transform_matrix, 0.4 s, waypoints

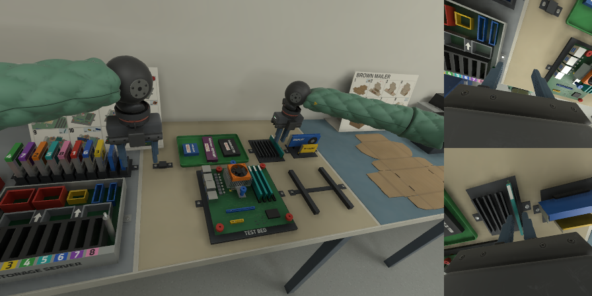R 832 -231 865, 0 0 -100, -1 -100 0, 18. L 633 302 983, 0 0 -100, 11 -99 0, 60. Base. Camera 208 247 1380, 72 -27 -64, -23 -96 14
right matrix: 1.000 -0.009 0.000 0.832 -0.009 -1.000 -0.003 -0.231 0.000 0.003 -1.000 0.865; gripper: 0.018
left matrix: 0.994 0.106 -0.001 0.633 0.106 -0.994 -0.001 0.302 -0.001 0.001 -1.000 0.983; gripper: 0.060
base: 0.000 0.000 0.000

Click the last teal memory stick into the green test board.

right matrix: 1.000 -0.009 0.003 0.833 -0.009 -1.000 -0.004 -0.229 0.003 0.004 -1.000 0.841
left matrix: 0.994 0.106 -0.002 0.633 0.106 -0.994 -0.001 0.302 -0.002 0.000 -1.000 0.983
